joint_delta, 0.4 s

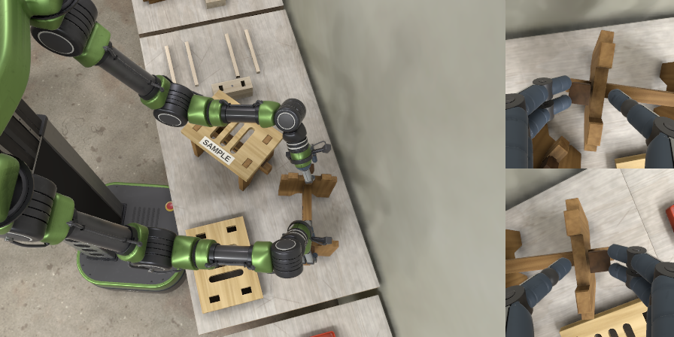R joints 2 29 80 43 -88 88, 714 -166 210, 36 3 -93, -2 -100 -4, 39, tips 0 -29 145, 12 27 146, -12 28 147. L joints -8 29 81 36 -81 99, 710 71 210, 35 1 -94, 7 -100 2, 39, tips 0 29 146, 12 -28 146, -12 -27 146. Torso joints 712. Base. Camera 550 -448 1535, -1 36 -93, 100 6 1

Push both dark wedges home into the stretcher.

R481425588495598406500t500499500i500500500m500500500 L474429579480606412501t500500500i500500500m500499501 B500500500
